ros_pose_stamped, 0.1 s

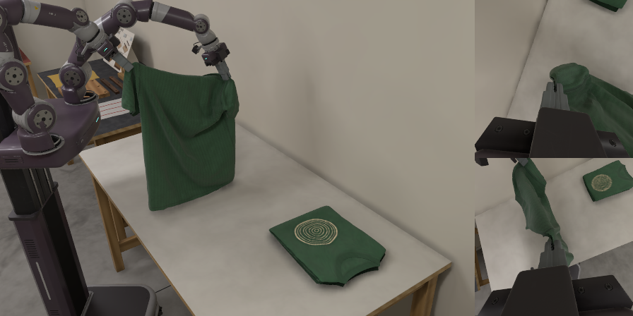R 319 34 622, 55 26 -79, 36 -93 -5, 3. L 634 249 493, 35 5 -94, -64 -72 -27, 3. Base. Camera 795 -1509 1137, -7 86 -50, 100 4 -6
right_pose: {position: {x: 0.3187, y: 0.0342, z: 0.6222}, orientation: {x: -0.933, y: -0.165, z: -0.310, w: 0.082}}
right_gripper: {position: 0.0034}
left_pose: {position: {x: 0.6338, y: 0.2488, z: 0.4932}, orientation: {x: -0.915, y: 0.362, z: -0.156, w: 0.087}}
left_gripper: {position: 0.0030}
base: {forward: 0.0000, left: 0.0000, turn_left: 0.000}

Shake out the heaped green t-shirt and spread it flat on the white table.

right_pose: {position: {x: 0.3348, y: 0.0089, z: 0.6343}, orientation: {x: -0.928, y: -0.172, z: -0.320, w: 0.077}}
right_gripper: {position: 0.0056}
left_pose: {position: {x: 0.6511, y: 0.2248, z: 0.5057}, orientation: {x: -0.927, y: 0.308, z: -0.203, w: 0.073}}
left_gripper: {position: 0.0026}
base: {forward: 0.0001, left: -0.0001, turn_left: 0.000}
